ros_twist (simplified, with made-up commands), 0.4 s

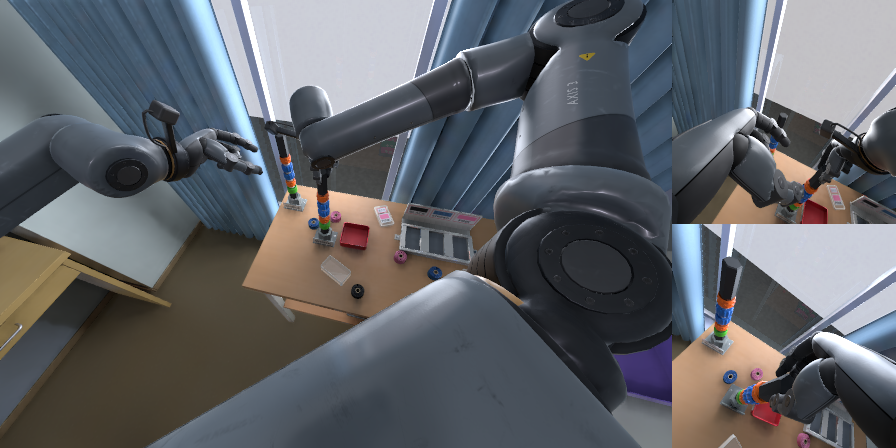R 533 -204 330, -14 15 -98, 69 -70 -21, 23, tips 17 28 123, 25 67 125, 6 67 124, -14 43 56. L 522 -48 454, -12 -77 -63, -99 7 10, 33, tips 17 -12 124, 27 -80 125, 6 -44 75, -13 -40 67. Base. Head -27 56. Camera 113 -33 765, 50 -26 -83, -46 -89 0

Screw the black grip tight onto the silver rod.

right_twist: {linear: {x: -0.001, y: -0.003, z: 0.000}, angular: {x: -0.01, y: 0.00, z: -1.18}}
right_gripper: {position: 0.008}
right_thumb: {thumb_x: 0.000, thumb_y: 0.000, thumb_z: 0.000}
right_index: {index_x: 0.000, index_y: 0.000, index_z: 0.000}
right_middle: {middle_x: 0.000, middle_y: 0.000, middle_z: 0.000}
right_ring: {ring_x: 0.000, ring_y: 0.000, ring_z: 0.000}
left_twist: {linear: {x: 0.000, y: 0.000, z: 0.000}, angular: {x: 0.00, y: 0.00, z: 0.00}}
left_gripper: {position: 0.034}
left_thumb: {thumb_x: 0.000, thumb_y: 0.000, thumb_z: 0.000}
left_index: {index_x: 0.000, index_y: 0.000, index_z: 0.000}
left_middle: {middle_x: 0.000, middle_y: 0.000, middle_z: 0.000}
left_ring: {ring_x: 0.000, ring_y: 0.000, ring_z: 0.000}
cmd_vel: {linear: {x: 0.000, y: 0.000}, angular: {z: 0.000}}
head: {pan: 0.00, tilt: 0.00}
